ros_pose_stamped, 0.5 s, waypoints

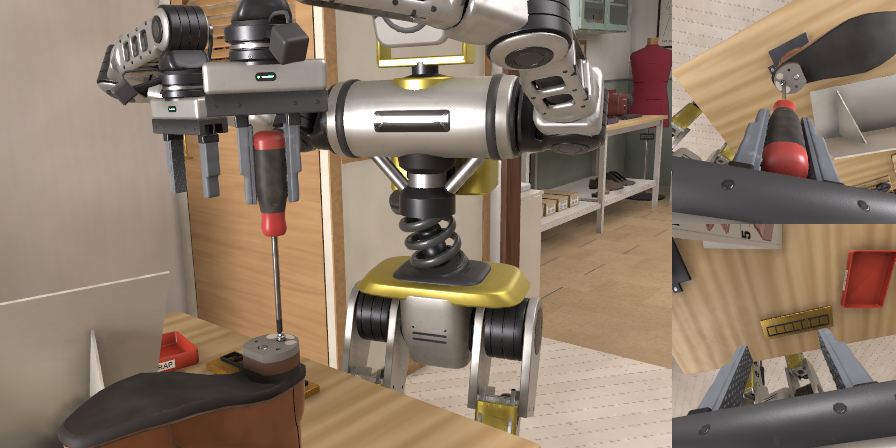R 330 -241 333, 0 0 -100, -32 -95 0, 66. L 521 -3 368, 0 0 -100, 54 -84 0, 29. Base. Camera 1068 325 470, -88 -42 -21, -42 91 -4
right_pose: {position: {x: 0.3301, y: -0.2406, z: 0.3328}, orientation: {x: -0.987, y: 0.160, z: 0.001, w: 0.001}}
right_gripper: {position: 0.0660}
left_pose: {position: {x: 0.5205, y: -0.0033, z: 0.3677}, orientation: {x: 0.960, y: 0.279, z: 0.001, w: 0.001}}
left_gripper: {position: 0.0288}
base: {forward: 0.0000, left: 0.0000, turn_left: 0.000}

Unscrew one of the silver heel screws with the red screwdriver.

right_pose: {position: {x: 0.3300, y: -0.2406, z: 0.3327}, orientation: {x: -0.987, y: 0.160, z: 0.001, w: 0.001}}
left_pose: {position: {x: 0.5204, y: -0.0032, z: 0.3609}, orientation: {x: 0.894, y: 0.448, z: 0.000, w: -0.003}}
left_gripper: {position: 0.0002}
base: {forward: -0.0001, left: 0.0000, turn_left: 0.000}
